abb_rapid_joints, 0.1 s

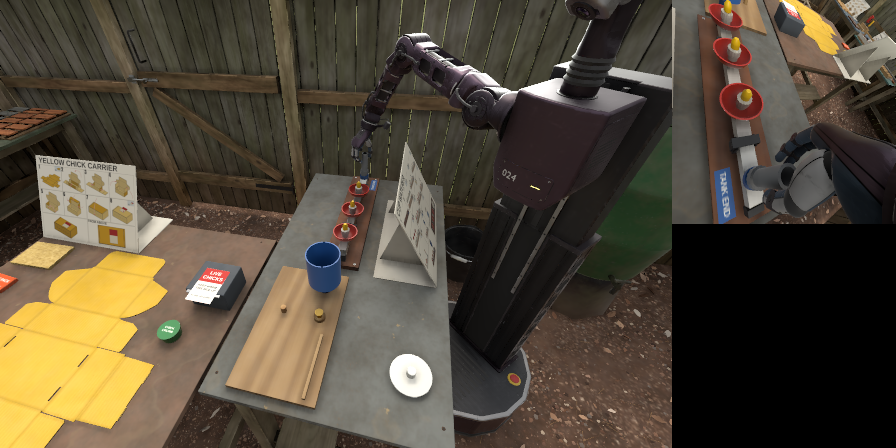R joints 12 110 -100 77 35 36 64, 95 -623 153, -26 3 -97, 96 -12 -26, 32, tips 13 17 104, 20 61 105, 6 61 105, -8 34 55, -18 33 50. Torso joints 731. Base. Camera 765 279 758, -38 -66 -65, -85 52 -3
MoveAbsJ [11.7,109.8,-100.2,77.1,35.4,35.7,63.9], vmax, fine, tool0;
g_MoveTo 32.1;
Set_thumb [12.7,16.6,104.4];
Set_index [20.3,61.3,105.3];
Set_middle [5.5,61.3,105.0];
Set_ring [-8.3,34.1,55.4];
Set_little [-17.8,32.6,50.1];
Set_torso [731.0];
Set_base [0.0,0.0,0.0];

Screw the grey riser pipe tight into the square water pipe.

MoveAbsJ [11.5,106.5,-98.5,68.2,22.0,49.5,48.4], vmax, fine, tool0;
g_MoveTo 31.9;
Set_thumb [12.8,16.7,104.5];
Set_index [20.3,60.7,105.2];
Set_middle [5.5,61.1,105.0];
Set_ring [-8.4,34.3,55.3];
Set_little [-17.4,32.6,49.5];
